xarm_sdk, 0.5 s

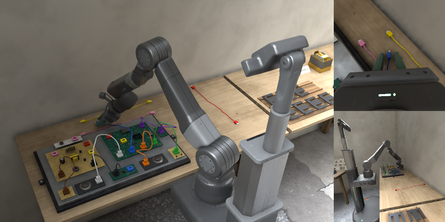R 682 225 23, 48 47 -74, 79 -60 13, 30. Base. Camera -741 671 1206, 69 -39 -61, -48 -88 2
arm.set_servo_cartesian([681.6, 225.3, 23.2, 170.3, -41.2, 59.2])
arm.set_gripper_position(230)
base.move(0.0, 0.0, 0.0)

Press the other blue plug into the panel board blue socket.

arm.set_servo_cartesian([681.7, 224.9, 20.6, 170.5, -41.3, 59.2])
arm.set_gripper_position(0)
base.move(-0.1, 0.1, 0.0)
